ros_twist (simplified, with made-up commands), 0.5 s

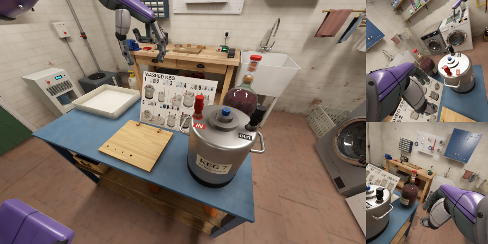R 435 -314 392, 17 32 -93, 97 10 21, 20, tips 15 29 125, 24 64 125, 6 64 125, -10 40 66. L 474 229 432, 1 0 -100, -67 75 -1, 60, tips 15 -9 124, 24 -84 125, 6 -84 125, -10 -41 66. Base. Head 18 43. Camera 176 27 523, 70 23 -68, 32 -95 0

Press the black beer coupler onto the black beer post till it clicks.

right_twist: {linear: {x: 0.000, y: 0.000, z: 0.000}, angular: {x: 0.00, y: 0.00, z: 0.00}}
right_gripper: {position: 0.020}
right_thumb: {thumb_x: 0.000, thumb_y: 0.000, thumb_z: 0.000}
right_index: {index_x: 0.000, index_y: 0.000, index_z: 0.000}
right_middle: {middle_x: 0.000, middle_y: 0.000, middle_z: 0.000}
right_ring: {ring_x: 0.000, ring_y: 0.000, ring_z: 0.000}
left_twist: {linear: {x: -0.001, y: 0.010, z: 0.001}, angular: {x: 0.00, y: 0.00, z: 0.01}}
left_gripper: {position: 0.060}
left_thumb: {thumb_x: 0.000, thumb_y: 0.000, thumb_z: 0.000}
left_index: {index_x: 0.000, index_y: 0.000, index_z: 0.000}
left_middle: {middle_x: 0.000, middle_y: 0.000, middle_z: 0.000}
left_ring: {ring_x: 0.000, ring_y: 0.000, ring_z: 0.000}
cmd_vel: {linear: {x: 0.000, y: 0.000}, angular: {z: 0.000}}
head: {pan: 0.00, tilt: 0.00}
